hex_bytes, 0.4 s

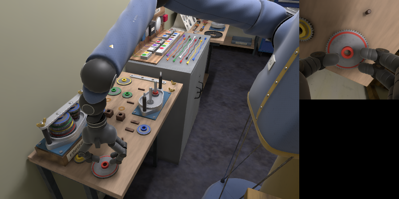R -162 617 483, 1 100 0, 100 -1 5, 35, tips 0 -29 159, 15 28 160, -15 28 160. Base. Camera 656, 0 58 81, 100 0 0

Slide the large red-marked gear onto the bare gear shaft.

7F47FA839800800800C52800800800800800800800800800800800800
